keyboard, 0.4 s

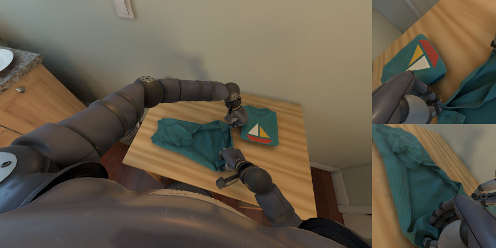R 168 627 155, -1 100 1, -23 -1 97, 27, tips 15 26 124, 21 68 125, 4 68 126, -13 69 122, -28 71 109. L 233 618 340, -17 98 5, -95 -18 25, 0, tips 15 -43 124, 22 -52 126, 3 -46 124, -13 -47 122, -28 -49 109. Camera 1430, 0 87 49, 100 0 0

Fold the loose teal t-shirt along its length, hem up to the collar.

R> f2 x8 thumb 0 5 0 index 0 -4 0 middle 0 -5 -1 ring 0 -6 0 little 0 -6 0
